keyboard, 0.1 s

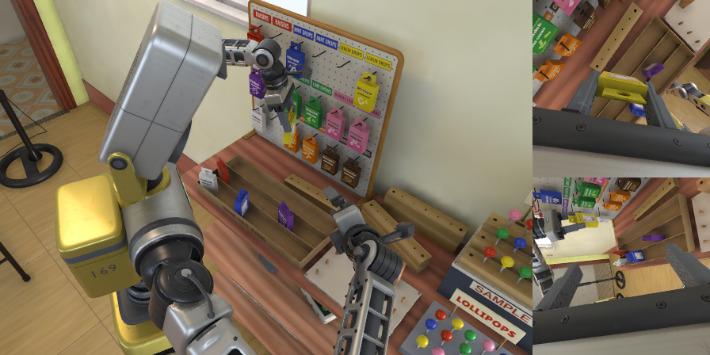R 148 647 540, -11 47 88, 44 81 -38, 110. L 59 681 918, 31 95 -9, -30 0 -95, 54. Base. Camera 1002, -1 70 71, 100 1 0

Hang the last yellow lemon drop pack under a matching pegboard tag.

L> d14 r16 w3 q10 x4
